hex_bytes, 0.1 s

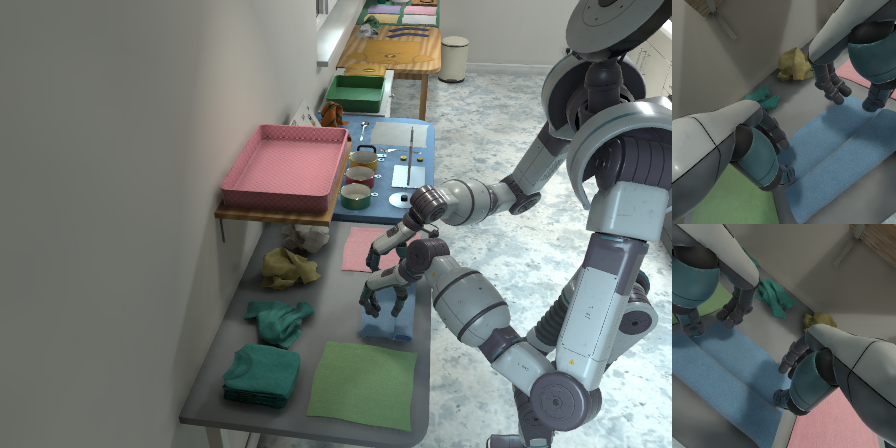R 148 1077 1343, 5 100 0, -100 5 -3, 30, tips 21 33 153, 30 83 154, 6 83 154. L 125 1077 1183, 5 100 -2, 95 -5 -31, 30, tips 21 -33 153, 30 -83 155, 6 -83 154. Base. Camera 1892, -1 56 83, 100 1 0

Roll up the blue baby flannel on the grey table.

80A7D97F17407DC801C0680080080080080080080080080080482E7F38BC7DB7FABFE800800800800800800800800800800800800
